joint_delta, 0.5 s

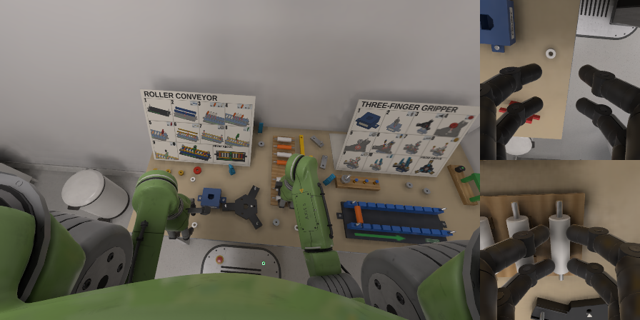R joints -10 -36 49 86 137 123 -31, 357 -147 32, 0 0 -100, -100 3 0, 14, tips 19 -16 145, 18 14 144, -18 14 144, -18 -13 145. L joints -7 -66 53 127 62 -150 73, 216 180 161, 0 0 -100, -100 -6 0, 33, tips 18 25 146, 18 -25 147, -18 -25 147, -18 25 147. Torso joints 758. Base. Camera 95 5 806, 47 4 -88, 8 -100 0

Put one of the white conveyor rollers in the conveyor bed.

R500502490501509485509510t500496501i500506502m500506502r500493502 L500500500500500500500499t500500499i500500499m500500499r500500499 B500500500
